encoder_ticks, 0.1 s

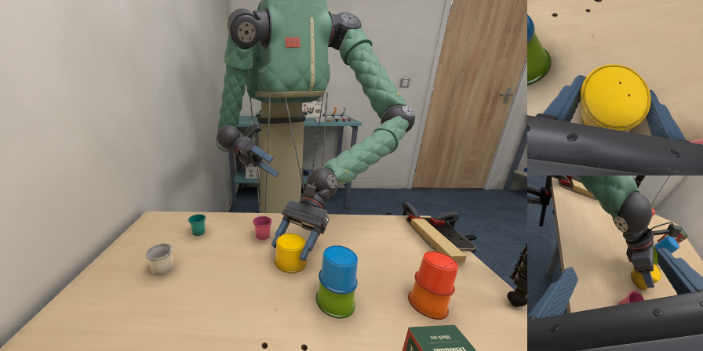R joints -23 9 11 127 62 -54 81, 551 -252 175, 74 57 -36, 62 -37 69, 101. L joints 46 8 -81 72 22 -26 -149, 807 -280 44, 51 -64 -57, -79 -61 -1, 72. Torso joints 831. Camera 1275 -456 426, -91 22 -35, 24 97 -2
1792,2155,2170,3489,2758,1436,2967,101,2575,2139,1121,2868,2296,1749,347,72,831

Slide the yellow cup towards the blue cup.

1789,2103,2200,3520,2660,1349,3199,101,2575,2139,1121,2868,2296,1748,347,70,831
